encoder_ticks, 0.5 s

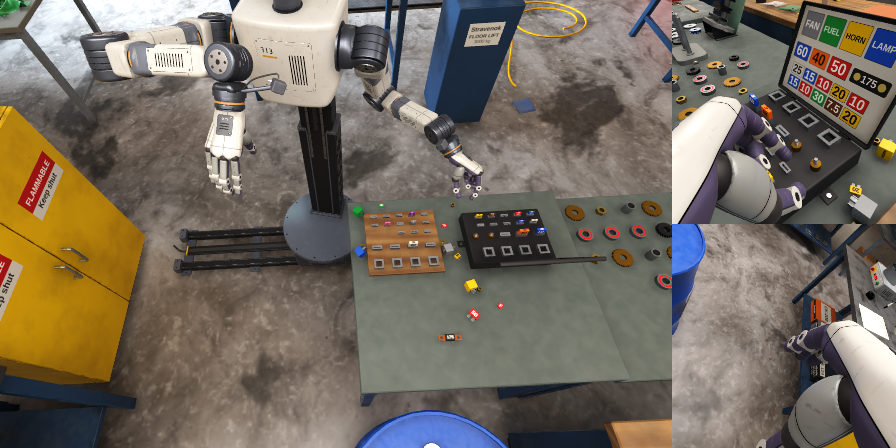R joints 113 18 -84 100 -103 94 -98, 520 19 1380, 0 0 -100, 100 0 0, 96, tips 15 -12 123, 21 106 124, 4 106 125, -13 107 122, -28 104 102. L joints -33 1 56 130 17 -53 56, 254 576 1051, 59 9 -81, -7 -99 -15, 12, tips 15 -28 124, 15 -66 126, 7 -43 74, -10 -40 66, -21 -39 59. Torso joints 892. Base. Camera 977 355 2019, -48 -14 -86, -21 98 -4
3334,2250,1087,3191,878,3112,929,96,15,-12,123,21,106,124,4,106,125,-13,107,122,-28,104,102,1678,2055,2688,3523,2245,1449,2686,12,15,-28,124,15,-66,126,7,-43,74,-10,-40,66,-21,-39,59,892,0,0,2048

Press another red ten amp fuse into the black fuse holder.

3334,2250,1087,3190,878,3112,929,96,15,-12,123,21,106,124,4,106,125,-13,107,122,-28,104,102,1563,2066,2637,3522,2292,1505,2830,12,15,-27,124,15,-65,126,7,-43,74,-10,-40,65,-21,-39,59,892,0,0,2048
